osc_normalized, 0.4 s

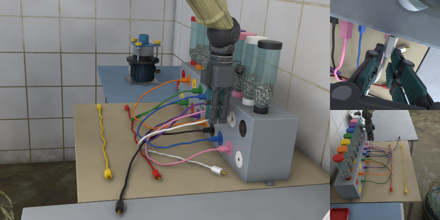R 815 -413 147, 2 0 -100, -10 -100 0, 17. Base. Camera 327 -1335 503, 32 89 -32, 94 -32 5

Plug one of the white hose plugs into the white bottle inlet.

[0.082, -0.003, 0.011, 0.000, 0.000, 0.000, 0.86, -0.002, 0.000, -0.001]
